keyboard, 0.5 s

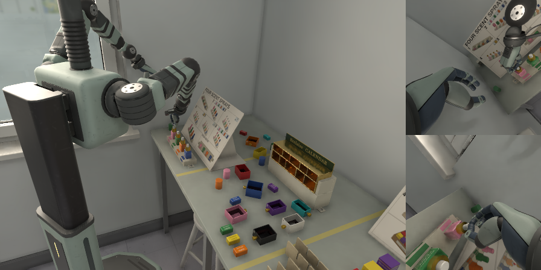R -138 616 1291, 0 100 0, -43 0 91, 0, tips 15 34 90, 16 42 91, 5 37 61, -8 34 55. L -257 421 1367, 0 100 -1, -91 0 -42, 22, tips 12 -22 105, 20 -57 106, 5 -57 105, -8 -33 56. Base. Camera 708, 1 46 89, 100 -2 0

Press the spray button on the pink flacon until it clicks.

R> f6 s1 middle 0 0 -5 ring 0 0 -4 L> x1
